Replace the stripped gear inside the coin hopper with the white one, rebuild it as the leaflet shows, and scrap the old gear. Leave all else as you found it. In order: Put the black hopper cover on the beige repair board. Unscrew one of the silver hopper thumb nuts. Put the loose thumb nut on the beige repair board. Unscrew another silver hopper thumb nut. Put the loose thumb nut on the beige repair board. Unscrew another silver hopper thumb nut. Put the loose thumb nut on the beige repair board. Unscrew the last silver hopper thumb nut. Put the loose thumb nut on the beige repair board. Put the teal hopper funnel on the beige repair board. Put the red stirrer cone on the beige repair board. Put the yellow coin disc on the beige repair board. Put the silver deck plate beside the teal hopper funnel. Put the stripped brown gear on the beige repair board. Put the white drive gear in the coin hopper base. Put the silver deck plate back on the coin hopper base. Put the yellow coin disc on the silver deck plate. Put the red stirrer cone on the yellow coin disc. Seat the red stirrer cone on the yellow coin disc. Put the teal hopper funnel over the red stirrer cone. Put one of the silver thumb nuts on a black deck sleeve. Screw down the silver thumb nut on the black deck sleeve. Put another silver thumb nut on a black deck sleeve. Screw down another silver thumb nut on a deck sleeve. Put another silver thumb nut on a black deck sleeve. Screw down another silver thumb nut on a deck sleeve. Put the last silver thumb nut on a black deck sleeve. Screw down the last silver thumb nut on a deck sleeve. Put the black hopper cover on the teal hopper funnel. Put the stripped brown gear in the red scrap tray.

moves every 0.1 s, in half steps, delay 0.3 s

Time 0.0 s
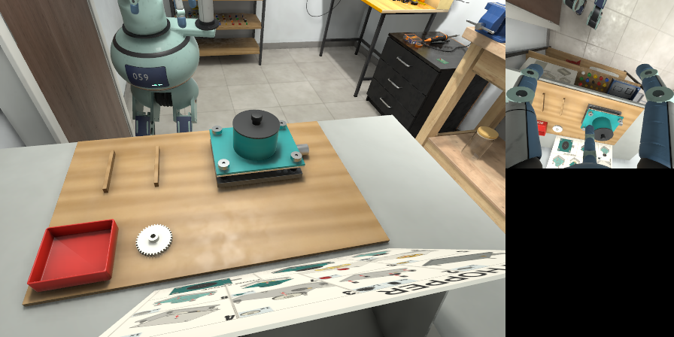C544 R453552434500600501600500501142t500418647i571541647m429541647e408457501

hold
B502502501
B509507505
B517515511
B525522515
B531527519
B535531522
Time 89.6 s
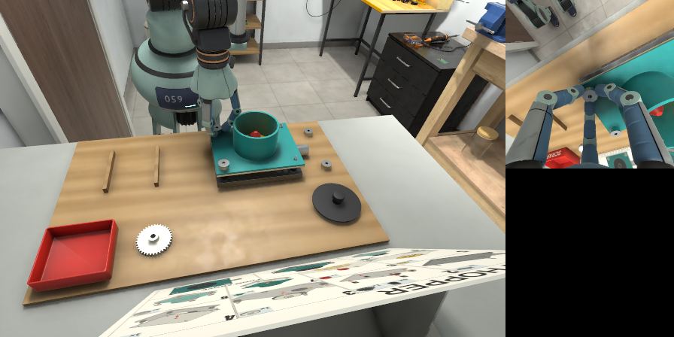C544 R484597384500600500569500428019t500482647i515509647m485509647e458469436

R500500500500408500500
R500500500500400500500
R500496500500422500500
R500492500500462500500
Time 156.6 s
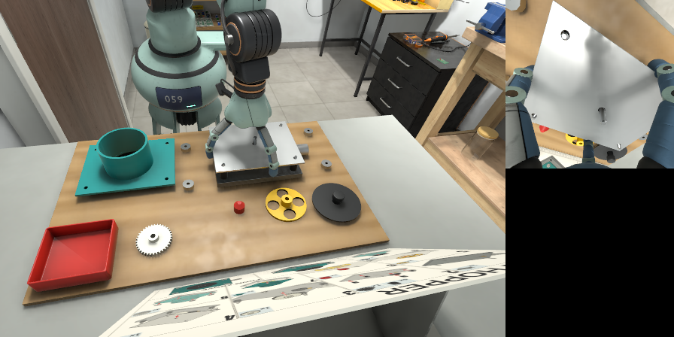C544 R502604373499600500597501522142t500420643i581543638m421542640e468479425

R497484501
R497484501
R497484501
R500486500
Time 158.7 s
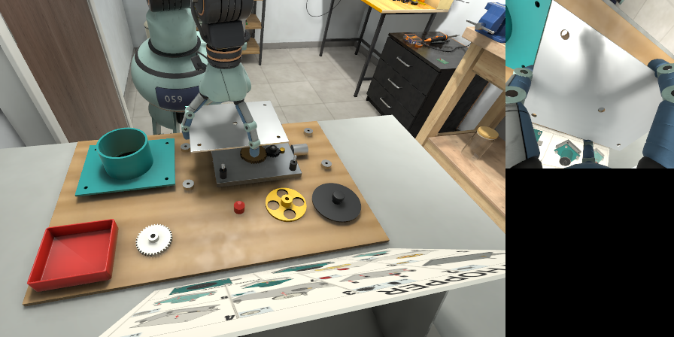C544 R485589370501600500597499523142t500420643i581543638m422541640e457471432

R397498481
R401498480m571480502
R403500481
R405506481
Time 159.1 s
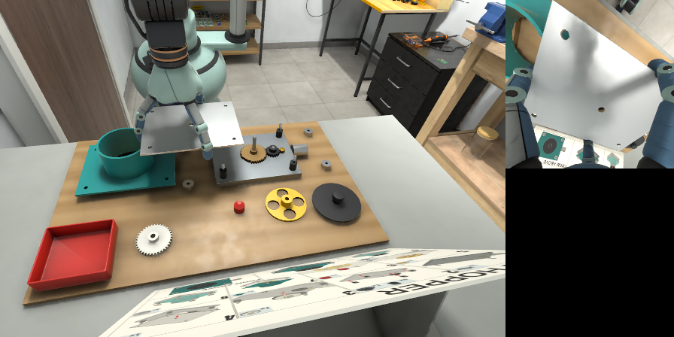C544 R464589366501600501597498523142t500420643i581543638m422541640e449470431

R415520484
R432534488
R463534492
R491526497i431481506
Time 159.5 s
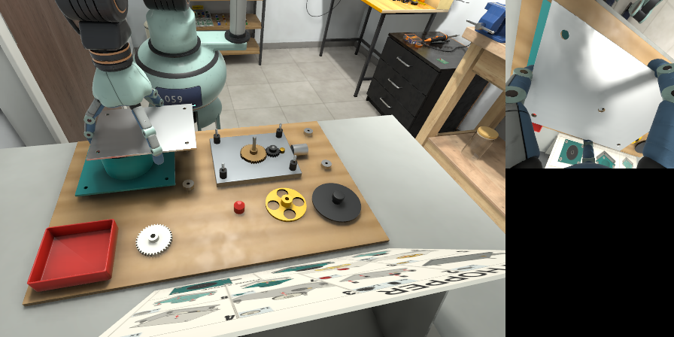C544 R442590362502600500597498522142t500420643i581543638m422541640e442472428

R502512501499500502500
hold
hold
hold
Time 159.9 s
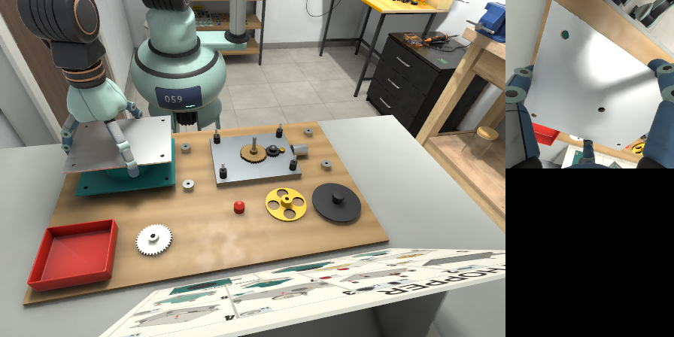C544 R435597360501600500597499523142t500419643i581543638m422541640e440475424

R500498500
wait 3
R500502500t500506502i456484511m546482509
Rt500501501i493498504m507498504
Rt500499500i501501499m499501499
R500502500t500498500i503503498m498503498
Rt500491495i507506496m494506496
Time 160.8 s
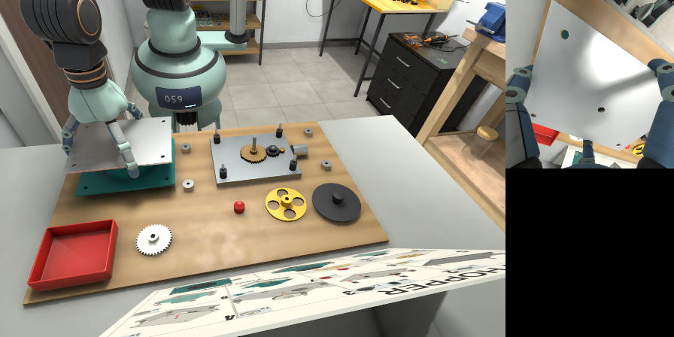C544 R435597360501600500597499523142t500418643i582542638m421540640e440475424

Rt500473481i510510493m487512491
Rt500477484i509510493m487512490
Rt500488492i504505496m493507494
hold
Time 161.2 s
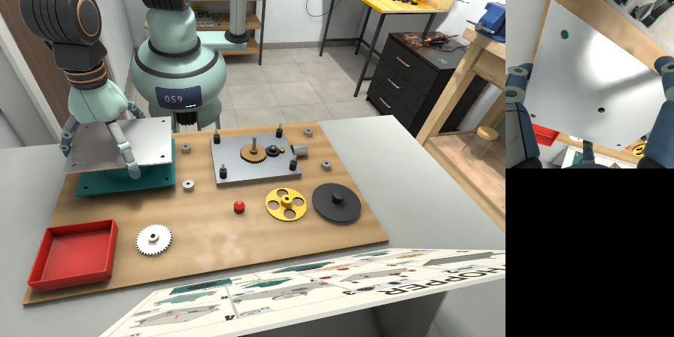C544 R435597360501600500597499522142t500410640i589548634m414546636e440475424

Rt500499500i499499501m502499502
R500492500i498499501
R500474500m502499501
R499460502
R499454502
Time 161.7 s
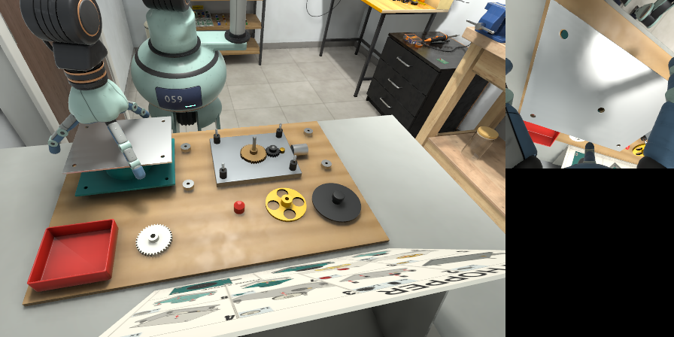C544 R435597360501600501597499523142t500393628i595555629m405554630e440474425

R500458500
hold
R500494500
R500500500
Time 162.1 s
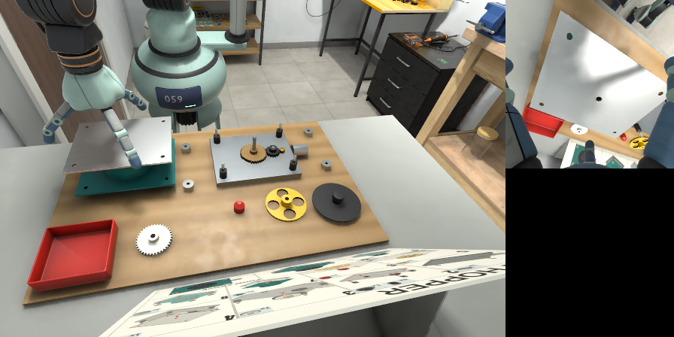C544 R435589361501600500597499522142t500393628i592553631m408553631e440472428

hold
Rt500501501i501500500m499501500
Rt500505505i496498504m504498504
Rt500514511i488493510m512493510
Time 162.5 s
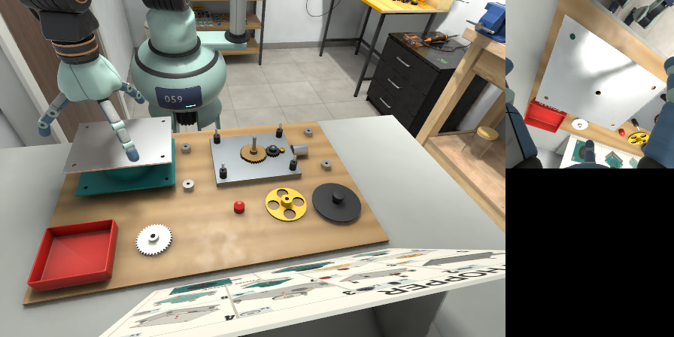C544 R435586360501600500597499522142t500393628i592553631m408553631e440471430

Rt500520515i481490514m519489514
Rt500519513i482490512m517490512
Rt500512507
hold
hold
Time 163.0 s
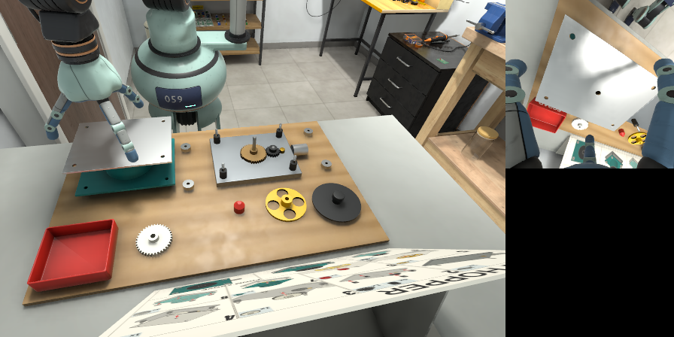C544 R435586360501600500597499523142t500406640i583548640m417548640e440471430

Rm501499500
R508496501t500509500i492495500m509495500
R528486505t500512500i490494500m511494500
R547480509t500511499i491495499m509495499
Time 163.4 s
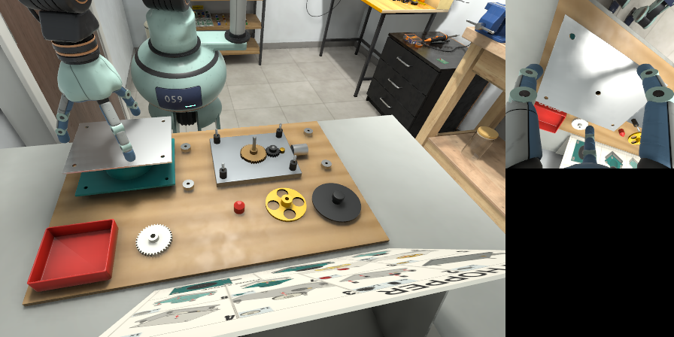C544 R435586360501600500597499523142t500418647i571541647m428541647e440471430

R561486512t500508499i491495499m509495499
R570496513t500506500i490494500m509495500
R571500513t500505500i489494500m510494500
R571500513t500505500i489494500m510494500
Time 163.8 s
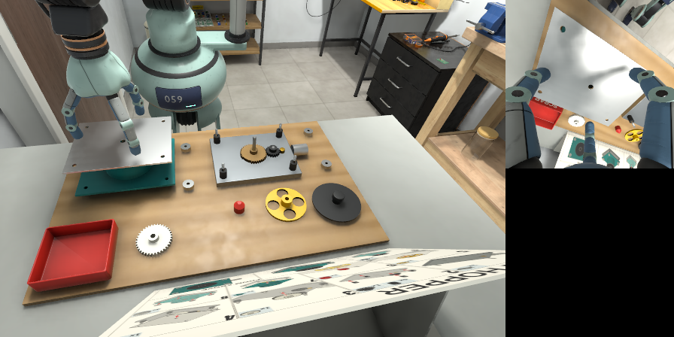C544 R441584361501600500597499523125t500430647i561535647m439535647e442469432

R571500513t500506500i490494500m510494500
R571500513t500508500i490494500m510494500
R571500515t500509500i490494496m510494497
R573498516t500509500i490494492m510494493
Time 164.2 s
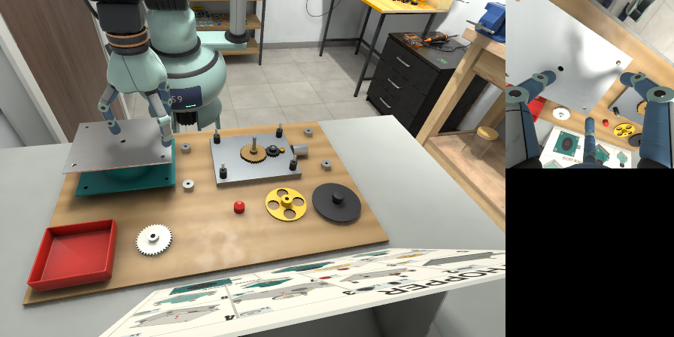C544 R458583365500600500597500523098t500438646i547527646m452528647e449469434

R570498513t500509500i488493487m511494488
R571500513t500510498i489494490m511494489
R571500513t500512493i490494494m510494493
R571500513t500512489i491495498m509495497
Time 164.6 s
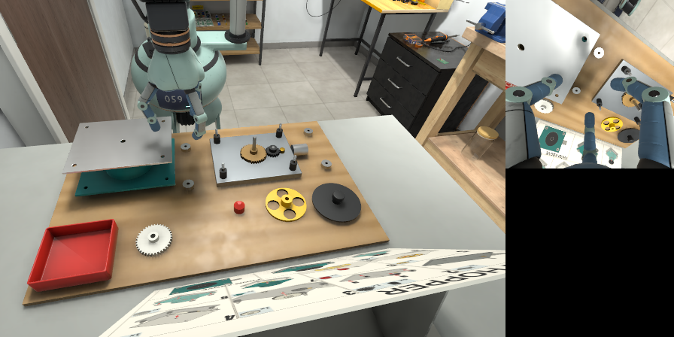C544 R472583367500600500597500523074t500448646i535520643m464521643e452469435

R571502515t500512489i495497499m505497499
R571504515t500510493i496497500m505497500
R571508513t500508497
R561520512t500506499i498499500
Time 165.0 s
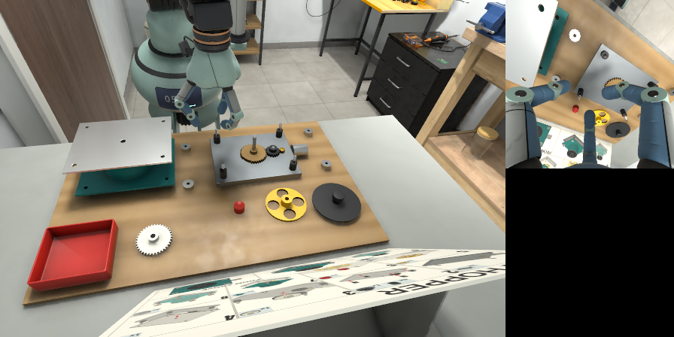C544 R490583371500600500597500523041t500465638i521512633m478513633e459470435

R546536507t500505500
R526536504t500504500
R512520502t500503500
hold
